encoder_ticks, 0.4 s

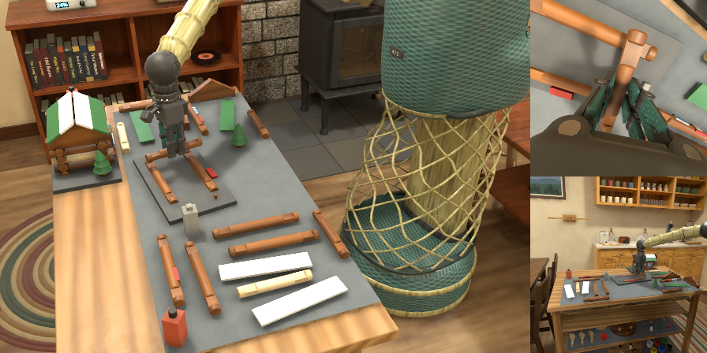R joints 107 12 52 64 123 70 37, 935 -36 74, -2 0 -100, 4 -100 0, 23. Torso joints 595. Base. Camera 1331 1179 851, -40 -71 -57, -87 49 -1
3269,2190,2645,2775,3443,2846,2470,23,595,0,0,2048

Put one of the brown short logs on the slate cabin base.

3259,2186,2639,2748,3445,2844,2496,13,595,0,0,2048
